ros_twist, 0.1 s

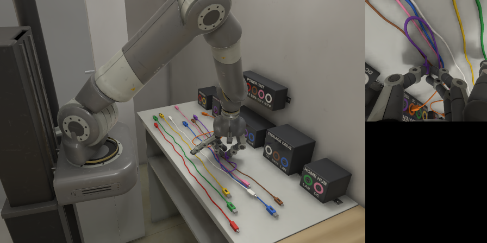R 519 148 27, 8 15 -99, -91 42 0, 8, tips 0 -10 173, 30 124 157, 0 20 178, -30 11 178. Camera 123 -699 648, 22 85 -47, 97 -25 0

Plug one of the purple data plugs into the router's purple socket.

twist: {linear: {x: 0.000, y: 0.000, z: 0.000}, angular: {x: 0.00, y: 0.00, z: 0.00}}
gripper: {position: 0.003}
thumb: {thumb_x: 0.000, thumb_y: 0.027, thumb_z: 0.000}
index: {index_x: 0.000, index_y: 0.000, index_z: 0.000}
middle: {middle_x: 0.000, middle_y: 0.000, middle_z: 0.000}
ring: {ring_x: 0.000, ring_y: 0.000, ring_z: 0.000}
